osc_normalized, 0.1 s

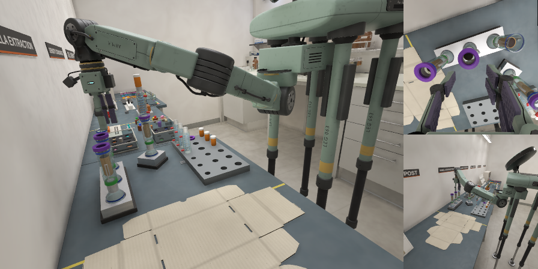R 796 -100 1033, 0 0 -100, -28 -96 0, 55. Base. Camera 758 586 1200, -34 -87 -36, -91 40 -8

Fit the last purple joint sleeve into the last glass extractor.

[-0.134, 0.006, -0.028, 0.000, 0.000, 0.000, 0.08, 0.000, 0.000, 0.000]
